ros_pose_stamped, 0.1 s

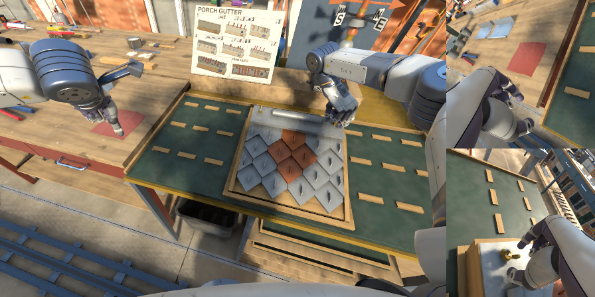R 577 -438 141, -5 -8 -100, -83 -55 8, 20, tips 15 22 125, 15 72 125, 7 43 74, -10 40 65, -22 39 58. L 511 249 229, 0 0 -100, -87 -50 0, 18, tips 15 -24 124, 15 -70 125, 6 -43 74, -10 -40 66, -22 -39 60. Base. Camera 127 -6 558, 65 -5 -76, -8 -100 0
right_pose: {position: {x: 0.5769, y: -0.4382, z: 0.1408}, orientation: {x: 0.881, y: -0.470, z: 0.000, w: 0.048}}
right_gripper: {position: 0.0200}
right_thumb: {thumb_x: 0.0149, thumb_y: 0.0224, thumb_z: 0.1246}
right_index: {index_x: 0.0151, index_y: 0.0716, index_z: 0.1254}
right_middle: {middle_x: 0.0065, middle_y: 0.0432, middle_z: 0.0739}
right_ring: {ring_x: -0.0097, ring_y: 0.0400, ring_z: 0.0651}
right_little: {little_x: -0.0216, little_y: 0.0391, little_z: 0.0577}
left_pose: {position: {x: 0.5112, y: 0.2490, z: 0.2295}, orientation: {x: 0.866, y: -0.501, z: 0.000, w: 0.002}}
left_gripper: {position: 0.0175}
left_thumb: {thumb_x: 0.0148, thumb_y: -0.0240, thumb_z: 0.1244}
left_index: {index_x: 0.0150, index_y: -0.0701, index_z: 0.1251}
left_middle: {middle_x: 0.0059, middle_y: -0.0430, middle_z: 0.0744}
left_ring: {ring_x: -0.0099, ring_y: -0.0403, ring_z: 0.0658}
left_little: {little_x: -0.0216, little_y: -0.0387, little_z: 0.0597}
base: {forward: 0.0000, left: 0.0000, turn_left: 0.000}

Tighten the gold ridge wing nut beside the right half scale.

right_pose: {position: {x: 0.5767, y: -0.4384, z: 0.1410}, orientation: {x: 0.881, y: -0.470, z: 0.000, w: 0.048}}
right_gripper: {position: 0.0204}
right_thumb: {thumb_x: 0.0151, thumb_y: 0.0225, thumb_z: 0.1246}
right_index: {index_x: 0.0154, index_y: 0.0712, index_z: 0.1254}
right_middle: {middle_x: 0.0065, middle_y: 0.0435, middle_z: 0.0735}
right_ring: {ring_x: -0.0097, ring_y: 0.0402, ring_z: 0.0659}
right_little: {little_x: -0.0208, little_y: 0.0391, little_z: 0.0590}
left_gripper: {position: 0.0170}
left_thumb: {thumb_x: 0.0147, thumb_y: -0.0240, thumb_z: 0.1244}
left_index: {index_x: 0.0148, index_y: -0.0698, index_z: 0.1251}
left_middle: {middle_x: 0.0057, middle_y: -0.0432, middle_z: 0.0747}
left_ring: {ring_x: -0.0100, ring_y: -0.0402, ring_z: 0.0655}
left_little: {little_x: -0.0214, little_y: -0.0387, little_z: 0.0597}
